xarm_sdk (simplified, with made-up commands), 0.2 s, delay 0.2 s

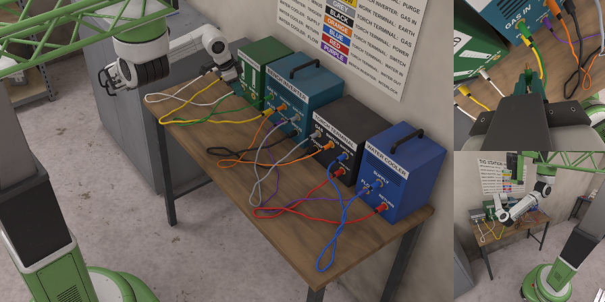R 751 110 984, 31 -20 -93, -52 -85 1, 14. Base. Camera -205 -1037 2085, 45 58 -68, 78 -63 -2
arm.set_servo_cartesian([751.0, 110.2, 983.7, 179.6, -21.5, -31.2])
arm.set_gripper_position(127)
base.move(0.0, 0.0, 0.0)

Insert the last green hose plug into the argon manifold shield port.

arm.set_servo_cartesian([792.6, 164.4, 951.5, 179.8, -21.1, -6.9])
arm.set_gripper_position(0)
